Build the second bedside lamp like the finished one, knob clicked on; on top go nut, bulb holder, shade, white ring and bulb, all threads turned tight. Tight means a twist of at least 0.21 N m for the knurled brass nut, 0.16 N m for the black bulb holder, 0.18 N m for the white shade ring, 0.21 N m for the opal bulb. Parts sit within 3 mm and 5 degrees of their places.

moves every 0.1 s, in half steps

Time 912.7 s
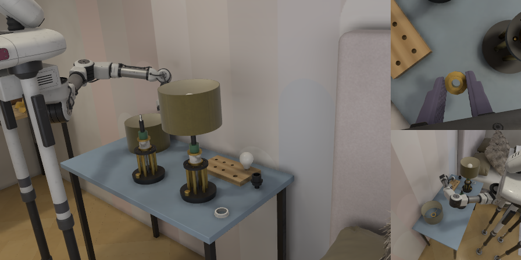C520 R462645666509592463404498471027e368578689

R451446454500540500500e480478497
R450444457498540501500e481478496
R449444461498540501500e479476495
R448442464500540500500e476472494
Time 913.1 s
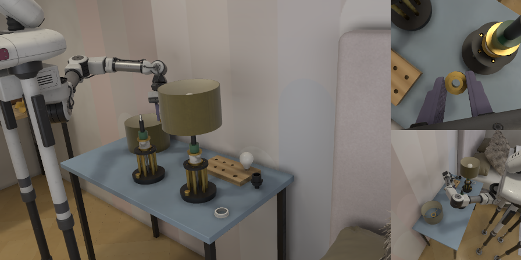C520 R452634658499592461400499499027e363573688

R445442467500540500500
R444440472500540500500
R445442474500540500500
R447444477500538500500
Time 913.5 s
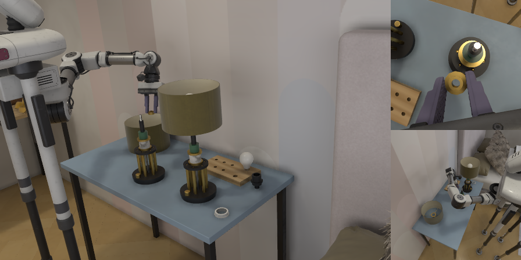C520 R441622652490593464404500527027e358568687

R454460481500532500500
R465478487500522500500e483488496
R480492493500512500500
hold
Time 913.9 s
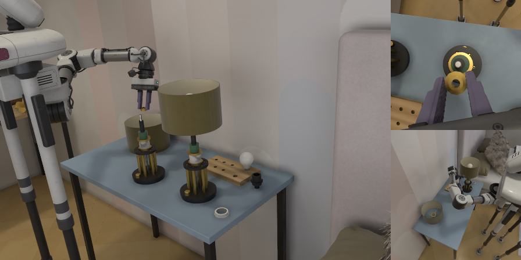C520 R435617650485593466408500540027e355566686

hold
hold
R491504486
R480508475
R480512475
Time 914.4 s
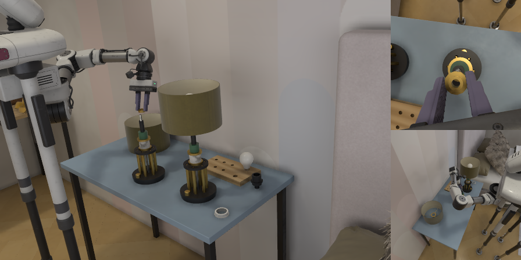C520 R432618647485593466408500540027e353566686

R487514483
R495518491
R497518497
hold
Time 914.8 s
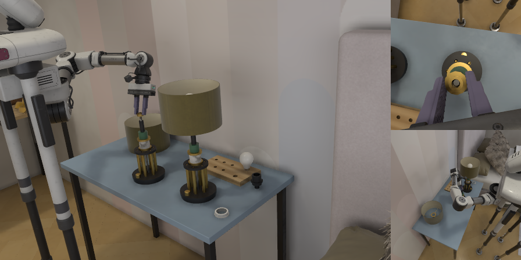C520 R431622645485593466408500540027e352568686

R500504500
hold
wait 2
R500508500
R500518500
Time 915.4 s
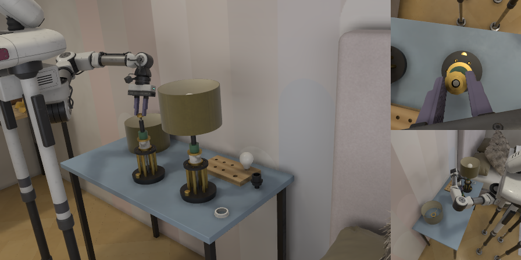C520 R431623645485593466408500540027e352568686

R500524500
R500522500
R500514500
hold
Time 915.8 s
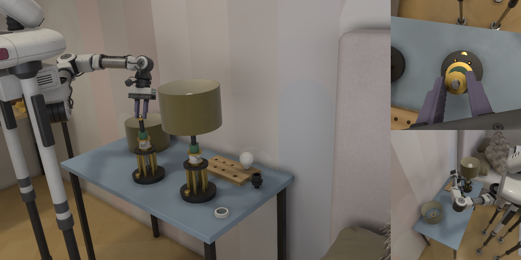C520 R431626645485593466408500540027e352570687

hold
R500506500500516500500e511498500
R500506500500532500500
R500506500500542500500
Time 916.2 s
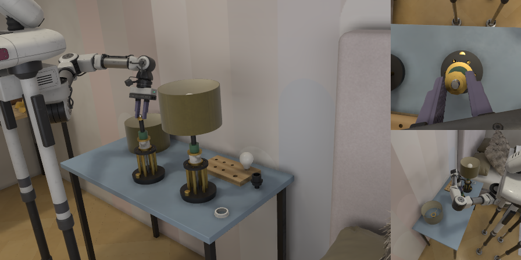C520 R431626645480593468415500552027e355570687

R500506500500542500500
R500504500500542500500
R501504502500542500500
R501504502500542500500e528502500
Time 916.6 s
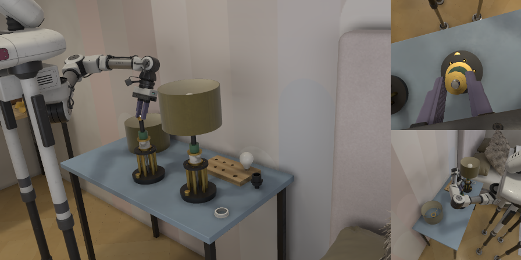C520 R431626645472593475433500574027e361572688

R501504502500542500500
R501504502500542500500
R501502502500538500500
R501502502500526500500
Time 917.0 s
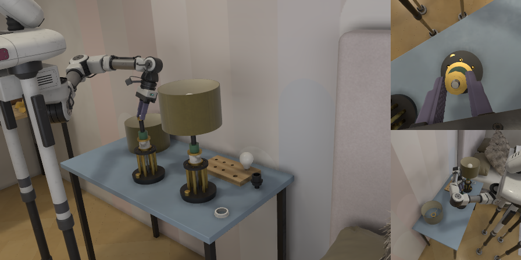C520 R431626645467593483455500589027e366573688

hold
hold
R503502501500500500510
hold
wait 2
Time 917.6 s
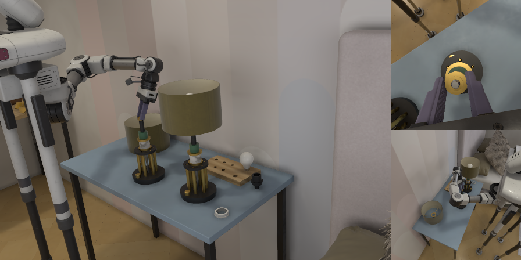C520 R431626646466593484457500590032e367573688

R500502500
hold
R500500500501500497500
R502502499505500485500
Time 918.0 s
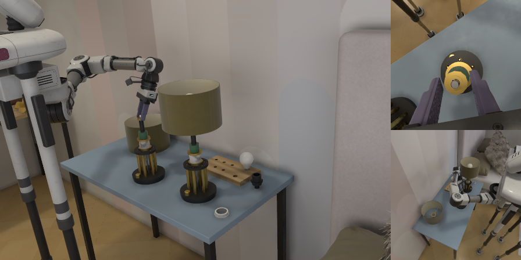C520 R431626646467593484457500590037e366573688

R502506499512500474500
R501506502515500466500
R501504502515500466500e446494499
R503504501515500466500
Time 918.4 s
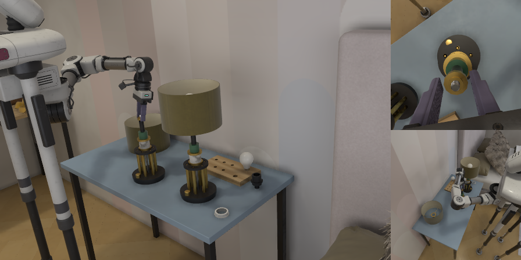C520 R431627646486599493457500590037e358573688

R502504499515494471500
R502504499510456481500
R501502502503416492500e481472490
R501500502500392500500
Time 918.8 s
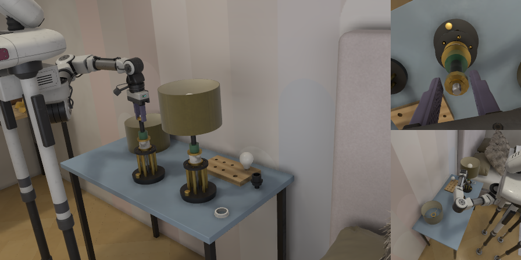C520 R432628646501600500434500575037e351570687

R500500500500388500500
R499500498500388500500e499488496
R498500501500388500500
R500500500500388500500e500510504
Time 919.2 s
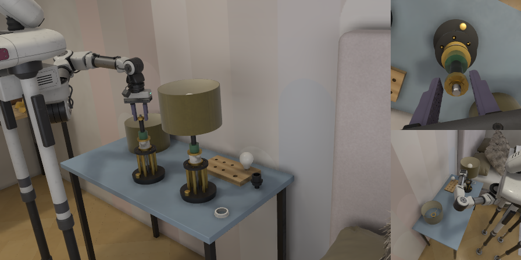C520 R432628646500600500400500507037e350565685

R500500500500394500500
R500500500499430498500
hold
R500500500
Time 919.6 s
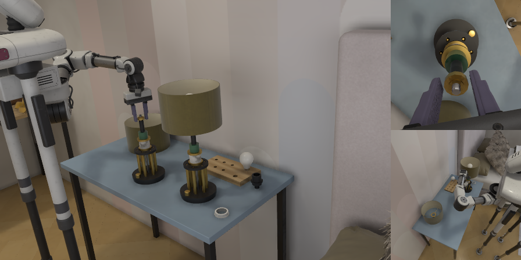C520 R431628646501600500410501457037e350565685

R502500499500500500500
hold
R500500500
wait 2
R501500502500500500463
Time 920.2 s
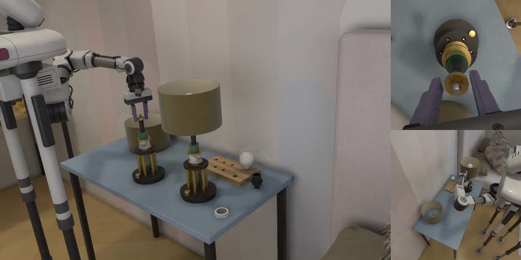C520 R432628646501600500410501457037e350565685

hold
hold
hold
R503500501
hold
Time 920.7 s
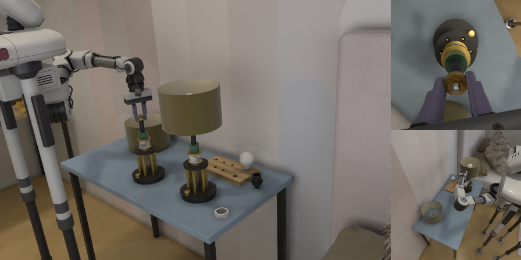C520 R431628646500600500410500457027e350565685

R503500501500524500500
R503500501500566500500
R503500501500598500500
R503500501500612500500e509544514
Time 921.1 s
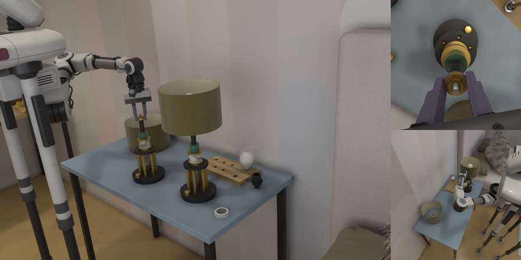C520 R431628646500600500400500493027e351570687

R502500499500614500500
R502500499500614500500
R502500499500614500500e510540509
R502500499500614500500
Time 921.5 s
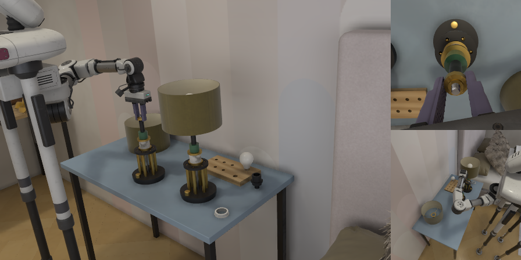C520 R431628646500600500425500566027e352578689

R502500499500614500500
R503500501500612500500e510534505
R501500502500612500500e502502499
R501500502500612500500e499492498
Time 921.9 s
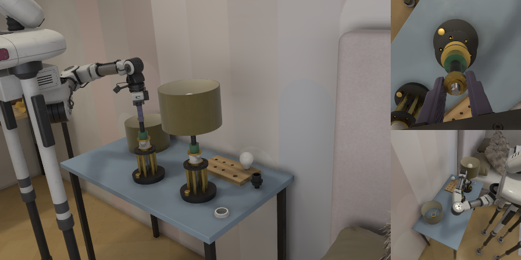C520 R431628646500600500494500600027e354584690

R501500502500614500500
R501500502500614500500e502500499
R501500502500612500500e499492498
R501500502502612499500
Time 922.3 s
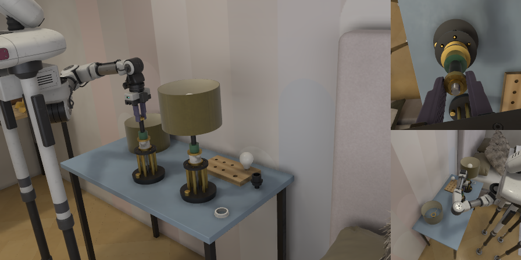C520 R431628646500600499566500575027e353583690

R501500502502612499500e504508500
R501500502500612500500e499490498
R501500502502612499500e499492498
R503500503502614499500e502500499
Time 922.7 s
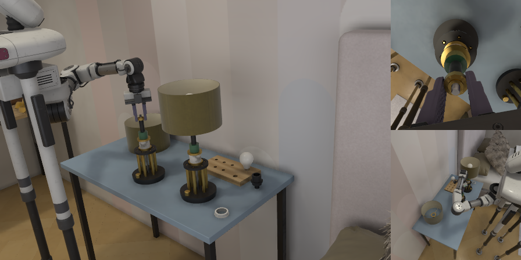C520 R431628646500600500600500507027e354584690

R503500503500614500500e500496500
R503500503500612500500e502498499
R503500503502612499500e500500500
R503500503502612499500e499492498
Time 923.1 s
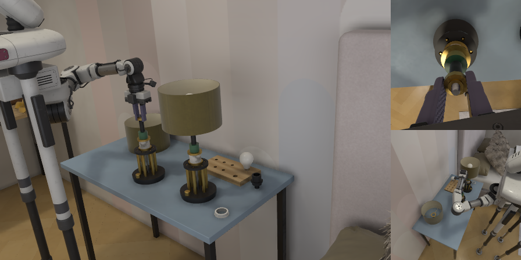C520 R431628646500600500575500434027e354585690

R503500503500614500500e502498499
R503500503500612500500
R503500503502612499500e510534505
R504500500502612499500e510530505
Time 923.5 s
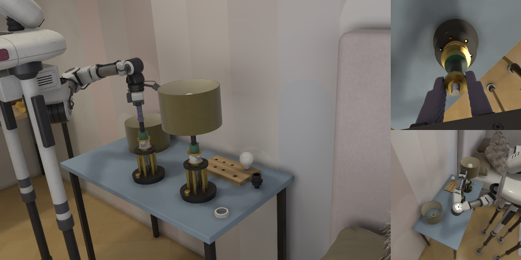C520 R431628646500600500506500400027e354588690

R504500500500590500500
R504500500500548500500
hold
hold
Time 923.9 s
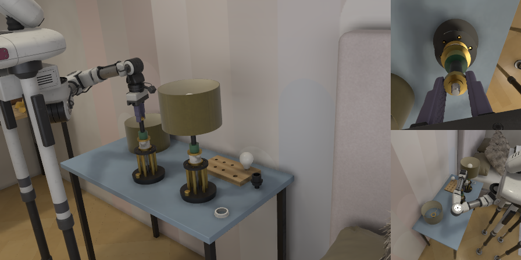C520 R431628646500600500466500406027e356591691

R504500500499500498510
hold
hold
hold
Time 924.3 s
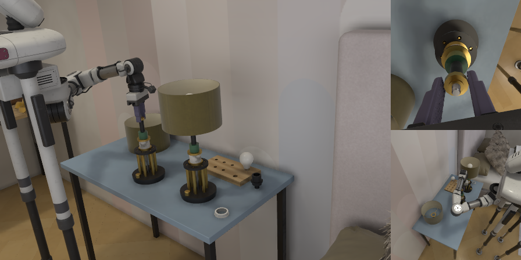C520 R432628646500600500466500406037e356591691

hold
hold
R498500501500492500500
R500500500500456500500
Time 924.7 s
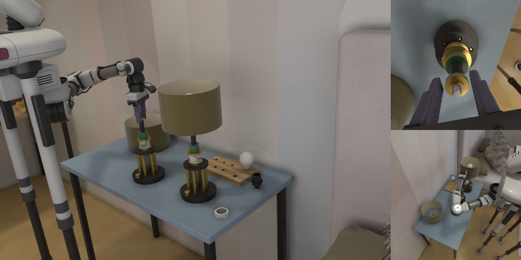C520 R432628646501600499467500405037e356591691

R500500500500416500500e493474498
R500500500500392500500
R498500501500388500500e490462495
R498500501500388500500
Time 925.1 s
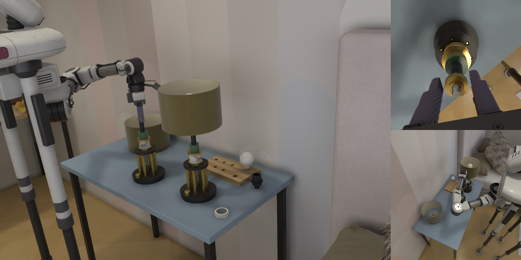C520 R432628646501600500532500405037e354585690

R500500500500388500500e489458493
R500500500500388500500
R500500500500386500500e491462493
R500500500500386500500e491462493
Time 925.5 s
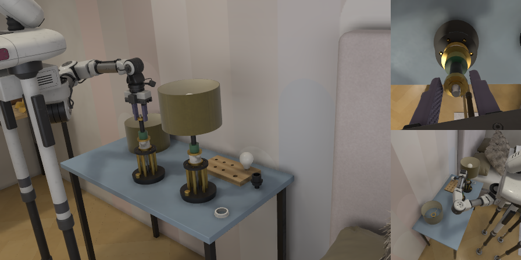C520 R432628646500600500590500456037e352578689

R500500500500388500500
R500500500500388500500e491456488
R500500500500388500500
R498500501500386500500e490452485
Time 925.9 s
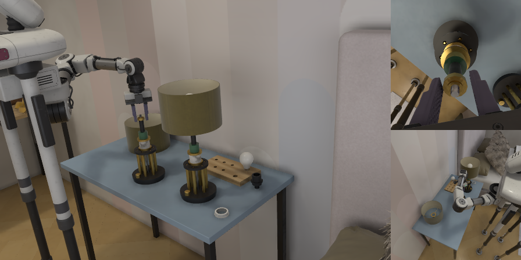C520 R432628646500600500595500532037e351569686

R500498500500388500500e495478493
R500500500500388500500e497494499
R500500500500388500500e500498500
R500500500500386500500e498500501
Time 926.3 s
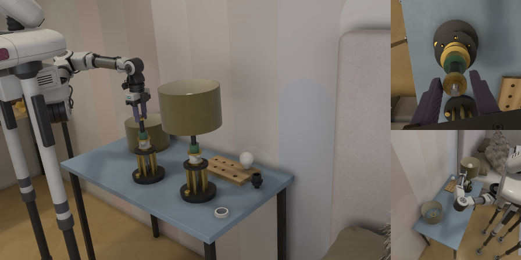C520 R432628646500600500544500590037e350566685

R500500500500386500500
R500500500500388500500e501508502
R500500500500388500500
R500500500500388500500e501506502
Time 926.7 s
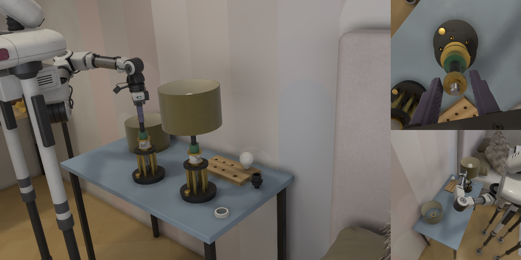C520 R432628646500600499468501595037e350566685

R500500500502388499500e500498500
R500500500500388500500e500500500
R500500500500386500500e501504502
R500500500500386500500
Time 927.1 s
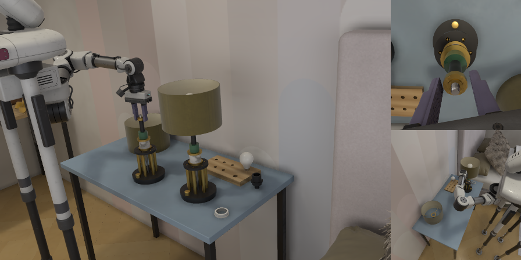C520 R431628646500600500410500544037e350566685

R500500500500388500500e501506502
R500500500500388500500
R500500500499394498500
R500500500500430500500
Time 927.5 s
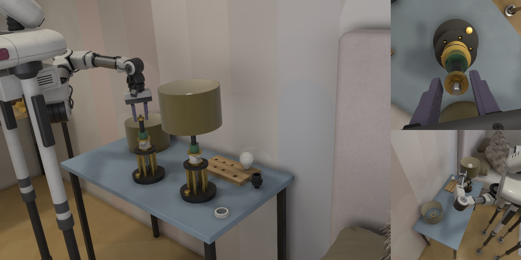C520 R432628646500600500405500469037e350564685

hold
R500500500500496500500
R501500502500500500463
R500500500
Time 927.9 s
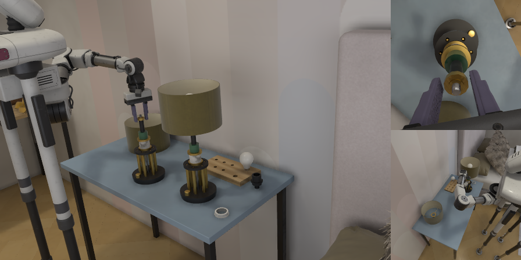C520 R432628646500600500410500457037e350563684

hold
hold
hold
hold
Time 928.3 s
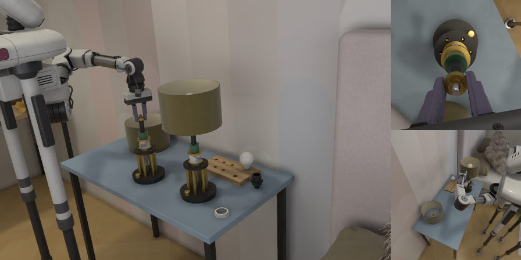C520 R431628646500600500409500457027e350563684

R501500502502508499500
R501500502500544500500
R500500500500584500500
R500500500499608498500
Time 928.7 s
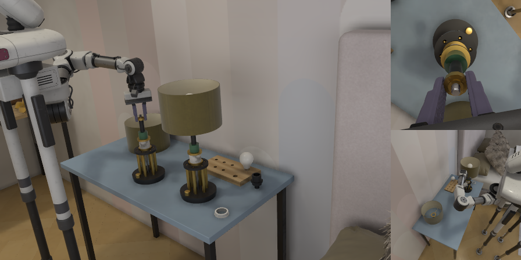C520 R431628646500600500401500484027e350566686

R500500500500614500500e506544515
R500500500500614500500
R500500500500614500500
R500500500500614500500e507538508
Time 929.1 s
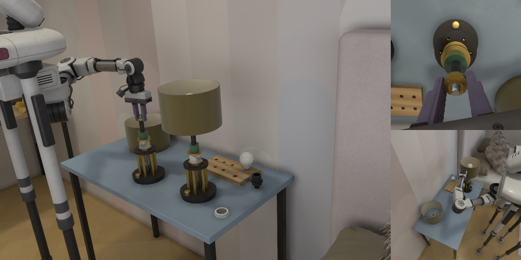C520 R431628646500600500420500559027e352576688

R500500500500614500500
R500500500500614500500
R500500500500614500500e508534505
R500500500500614500500
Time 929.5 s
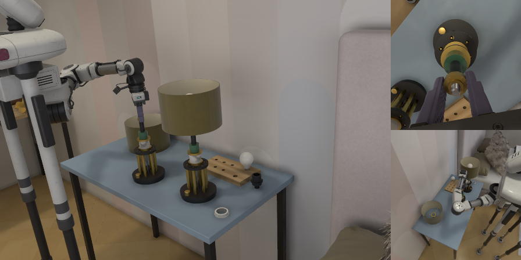C520 R431628646500600500486500599027e353583690

R500500500500614500500e500500500
R501500502500614500500e497492499
R501500502500614500500
R501500502500614500500e500500500
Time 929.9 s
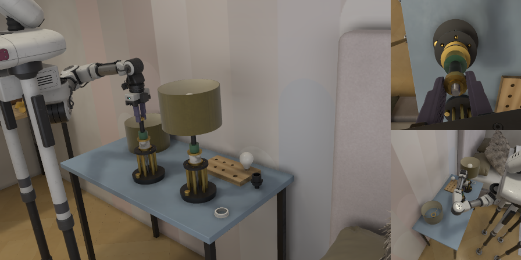C520 R431628646500600500561500579027e354585690

R501500502500614500500e497490499
R501500502500614500500
R501500502500614500500e499494498
R501500502500614500500e499490498
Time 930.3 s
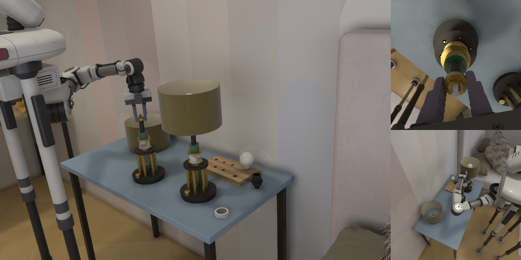C520 R431629646500600499599500512027e354585690

R501500502502614499500
R501500504502614499500e500500500
R501500504500614500500e497492499
R501500502502614499500
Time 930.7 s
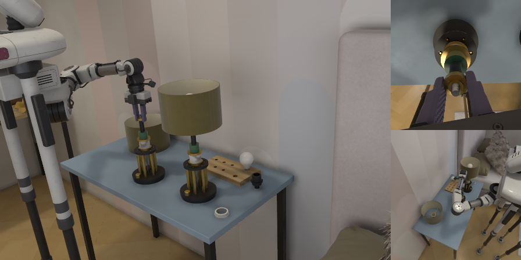C520 R431629646500600499578499438027e353584690

R503500501502614499500e500496500
R503500501500614500500e499486498
R503500501500614500500
R503500501500614500500e508528503
